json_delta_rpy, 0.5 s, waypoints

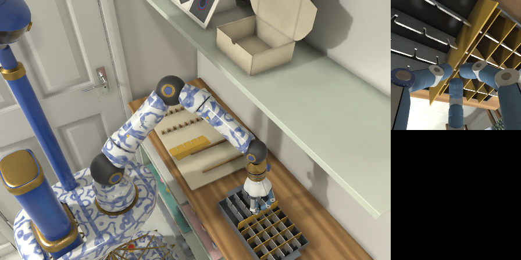R 437 -356 97, -2 -25 -97, -11 -96 25, 11, tips 0 -14 144, 12 7 144, -11 6 144. Base. Camera -97 -723 1126, 41 57 -72, 80 -60 -1

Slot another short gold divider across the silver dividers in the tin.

{"arm": {"position": {"x": -1.2, "y": -9.4, "z": 1.7}, "rotation": {"roll": 13.4, "pitch": -0.8, "yaw": 0.2}, "grip": 0.10, "thumb": {"thumb_x": 0.0, "thumb_y": -2.8, "thumb_z": 2.3}, "index": {"index_x": 1.7, "index_y": 1.3, "index_z": 2.6}, "middle": {"middle_x": -2.8, "middle_y": 1.3, "middle_z": 2.8}}, "base": {"forward": 0.0, "left": -0.1, "turn_left": 0.0}}
